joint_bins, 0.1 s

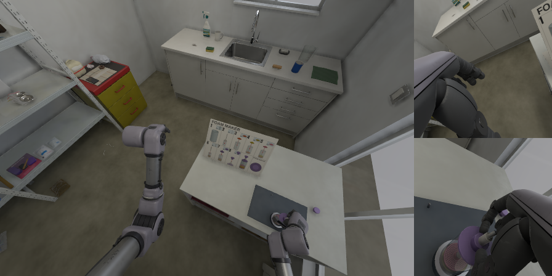R joints -29 10 111 -26 -61 65, 295 -395 121, 2 -2 -100, 64 -76 3, 13, tips 14 26 108, 22 63 110, 5 45 63, -12 43 56, -28 40 51. L joints 23 -1 107 -1 -93 0, 564 264 343, 0 0 -100, -100 0 0, 96, tips 15 12 123, 26 -105 124, 5 -106 125, -16 -106 122, -40 -102 103. Torso joints 693. Base. Camera 229 8 942, 53 6 -85, 11 -99 0

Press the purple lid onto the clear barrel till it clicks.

126 133 134 132 123 128 55 129 125 128 129 132 128 128 127 130 128 128 130 128 127 129 128 128 128 128 128 128 255 128 128 128 128 128 128 128 128 128 128 128 128 128 128 128 128 128 128 128
